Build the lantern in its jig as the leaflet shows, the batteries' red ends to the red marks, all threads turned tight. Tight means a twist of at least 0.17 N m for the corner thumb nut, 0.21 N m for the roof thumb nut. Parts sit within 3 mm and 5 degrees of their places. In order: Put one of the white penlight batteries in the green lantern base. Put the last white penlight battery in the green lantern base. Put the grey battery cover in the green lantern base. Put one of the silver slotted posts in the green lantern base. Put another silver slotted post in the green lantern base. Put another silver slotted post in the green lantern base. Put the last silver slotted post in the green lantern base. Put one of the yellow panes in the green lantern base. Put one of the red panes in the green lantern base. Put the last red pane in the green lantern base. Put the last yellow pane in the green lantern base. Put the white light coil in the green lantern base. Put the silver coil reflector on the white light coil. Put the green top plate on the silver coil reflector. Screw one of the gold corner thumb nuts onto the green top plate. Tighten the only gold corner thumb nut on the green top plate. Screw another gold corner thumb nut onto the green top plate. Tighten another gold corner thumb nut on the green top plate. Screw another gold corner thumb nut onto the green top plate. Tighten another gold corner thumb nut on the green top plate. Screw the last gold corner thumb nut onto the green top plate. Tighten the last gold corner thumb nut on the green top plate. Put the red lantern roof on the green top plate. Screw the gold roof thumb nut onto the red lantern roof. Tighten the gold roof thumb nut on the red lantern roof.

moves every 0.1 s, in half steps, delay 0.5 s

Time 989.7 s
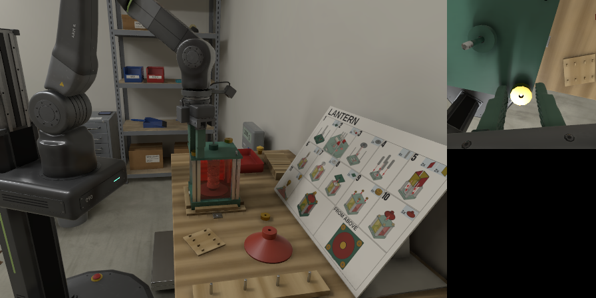C519 R486561420500600500565500424032e424439445

R499498501500392500500
R499500501500398500500
R499500499500434500500
R500500500501480499500
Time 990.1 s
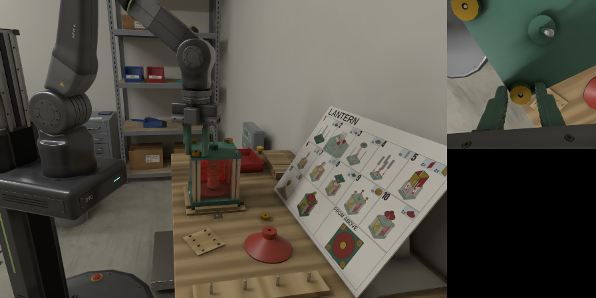C519 R486561420500600500599500487032e424439445

R500500500501538499500
R500500500500586500500
R500500500500606500500
R500500500500610500500
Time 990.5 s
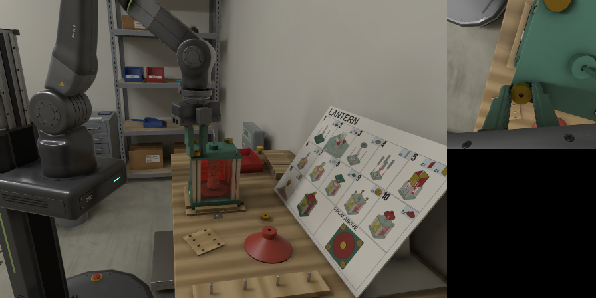C519 R486561420500600500574501567024e424439445

R500500500500610500500
R499500499500610500500
R499500499500610500500
R500500500500610500500
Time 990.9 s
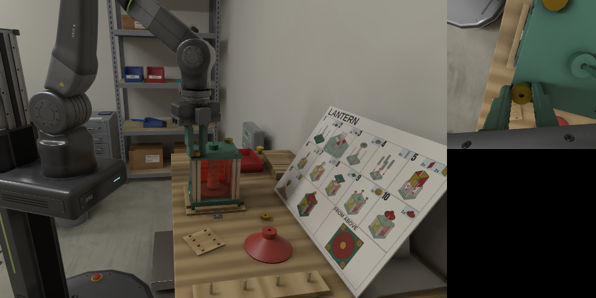C519 R486561420500600500590500544024e424439445

R500500500500610500500
R500500500500610500500
R500500500500610500500
R500500500500610500500
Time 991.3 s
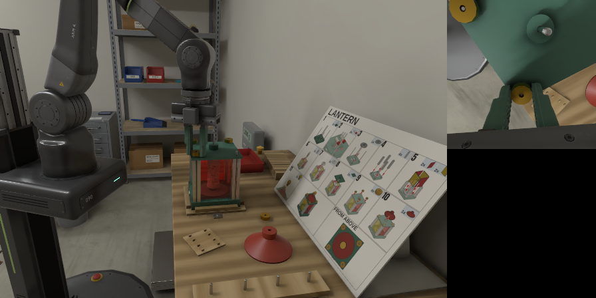C519 R486561420500600500593500463024e424439445

R500500500500610500500
R500500500500610500500
R500500500500608500500
R500500500500608500500
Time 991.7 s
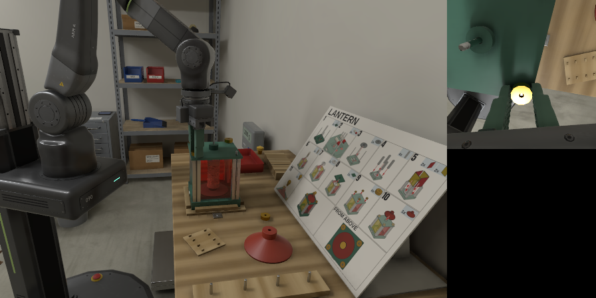C519 R486561420500600500525500403024e424439445

R500500500500610500500
R500500500500610500500
R500500500500610500500
R500500500500610500500
